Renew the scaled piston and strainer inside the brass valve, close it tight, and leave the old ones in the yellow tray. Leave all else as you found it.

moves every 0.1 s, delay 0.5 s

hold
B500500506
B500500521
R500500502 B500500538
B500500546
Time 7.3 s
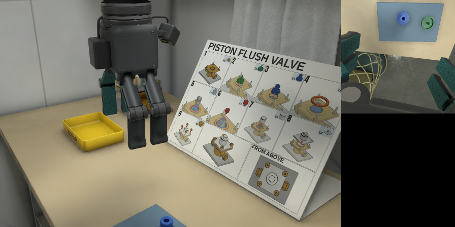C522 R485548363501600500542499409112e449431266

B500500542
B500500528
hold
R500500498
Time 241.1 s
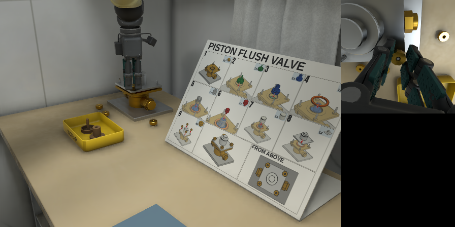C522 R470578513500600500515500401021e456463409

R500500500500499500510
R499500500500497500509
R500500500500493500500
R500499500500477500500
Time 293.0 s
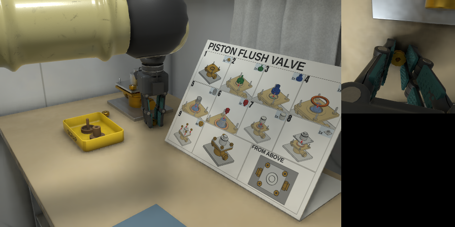C522 R487600492500600500593500536021e490513376

R500451501500455501500e500481495
R501452504500454501500e498481500
R500457510500453500500e496486505
R500468519500453500500e492492516
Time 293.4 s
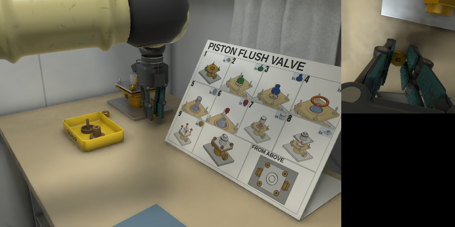C522 R487592492501600500585499553020e490509375

R501477526500454499500e489496524
R502486535500455499500e484500533
R502493541500457500500e480506539
R502499542501458500500e478508542
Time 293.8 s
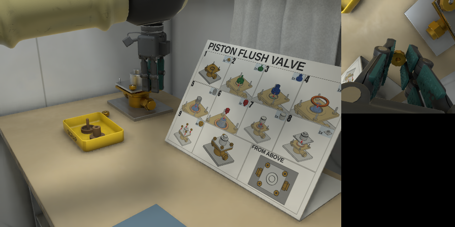C522 R487571493500600500532500595020e490500373

R502503542501458499500e475509541
R501509537501459499500e476514536
R501517529501460499500e480515529
R501522519501467499500e487516517
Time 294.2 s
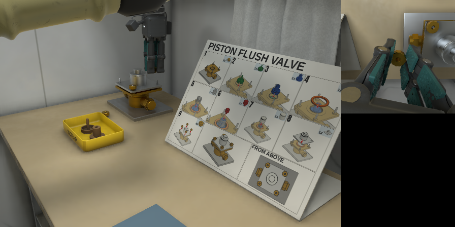C522 R488561506500600499463500593020e485499384

R500523508501483499500
R501518502
R500510499
hold
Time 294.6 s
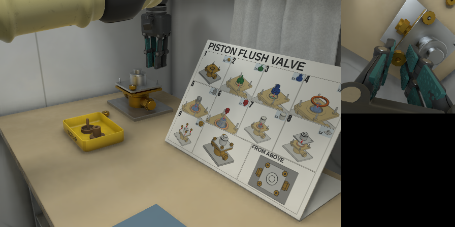C522 R489564523499600499415500553020e475504403

hold
hold
R500501500
R500502500
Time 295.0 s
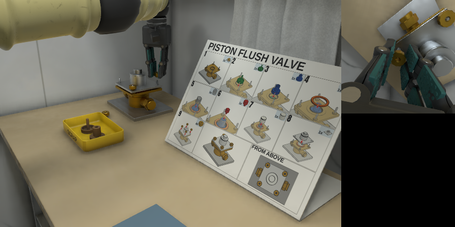C522 R490572526500600499405500532020e471509408

R499504500
R499504500
R500504500
R500505500
R500505500
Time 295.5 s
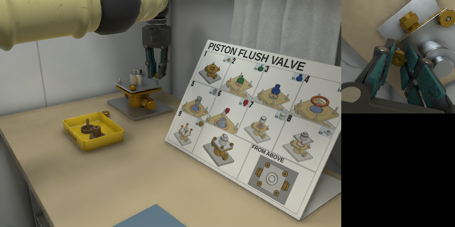C522 R490573526500600499405500532020e471509408

R500505500501500500500
R500507501
R500509501
hold
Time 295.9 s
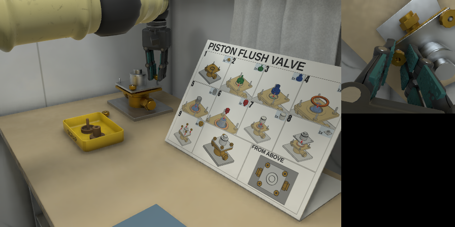C522 R490575526500600500405500532020e471510408

R500501501
hold
hold
R500500501500521500507e500502499
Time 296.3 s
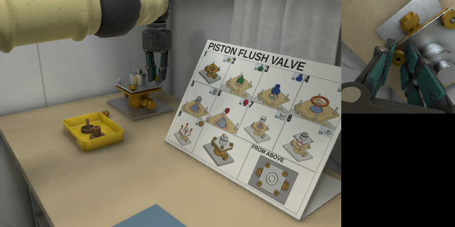C522 R490576526500600500405500532020e472511407

R500500501500542500500
R500500501500549500500e500499499
R500499501500550500500
R500499501500550500500e500498499
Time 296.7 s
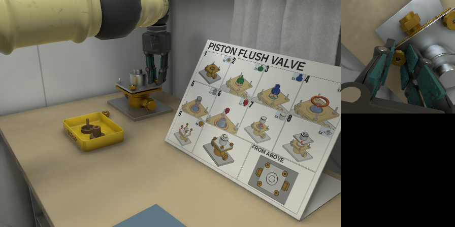C522 R490578526500600500405500532020e472512407

R500499501500550499500
R500499501500550500500e499496501
R500499501500550500500
R500499501500550500500e500499499
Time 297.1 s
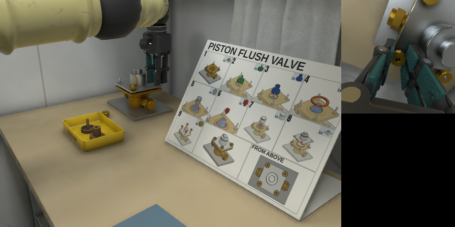C522 R490578526500600500440500580021e472512408

R500498501500550499500
R500498501500550499500
R499498501500552500500e493472505
R499498501500553500500e486455510
